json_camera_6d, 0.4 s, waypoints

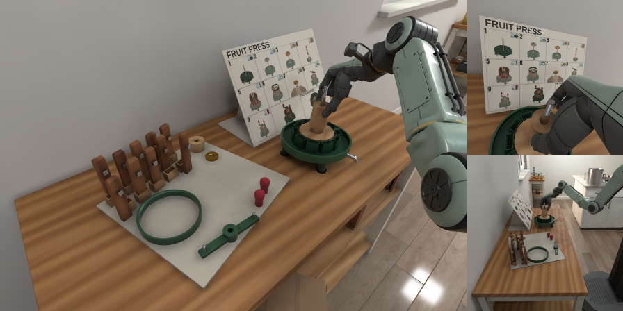R 255 -142 751, -33 75 58, -3 -62 79, 30, tips 20 22 149, 20 89 150, 8 54 75, -13 52 68. Base. Camera 518, -1 -79 -61
{"arm": {"position": [0.255, -0.142, 0.751], "rotation": [-0.943, -0.242, -0.228, -0.032, -0.619, 0.785], "gripper": 0.030, "thumb": [0.020, 0.022, 0.149], "index": [0.020, 0.089, 0.150], "middle": [0.008, 0.054, 0.075], "ring": [-0.013, 0.052, 0.068]}, "base": [0.000, 0.000, 0.000]}

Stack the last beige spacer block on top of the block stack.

{"arm": {"position": [0.255, -0.144, 0.750], "rotation": [-0.944, -0.240, -0.226, -0.031, -0.620, 0.784], "gripper": 0.037, "thumb": [0.020, 0.018, 0.148], "index": [0.020, 0.095, 0.150], "middle": [0.008, 0.054, 0.084], "ring": [-0.013, 0.050, 0.075]}, "base": [0.000, 0.000, 0.000]}
